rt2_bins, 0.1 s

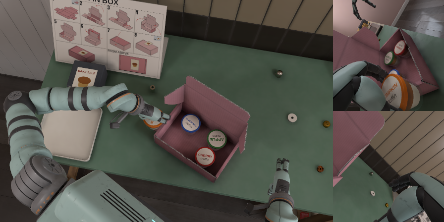R 449 -244 216, 33 9 -94, 91 24 34, 81, tips 13 -11 103, 18 90 104, 3 89 105. L 410 176 158, 19 8 -98, -38 93 0, 65, tips 13 0 105, 18 -77 105, 3 -78 105. Base. Camera 69 -109 1347, 30 21 -93, 57 -82 0

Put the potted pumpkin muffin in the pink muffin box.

0 128 128 128 128 128 128 0 128 128 128 128 128 128 128 128 128 130 109 128 128 128 128 97 128 128 128 128 128 128 128 128 128 128 128 128
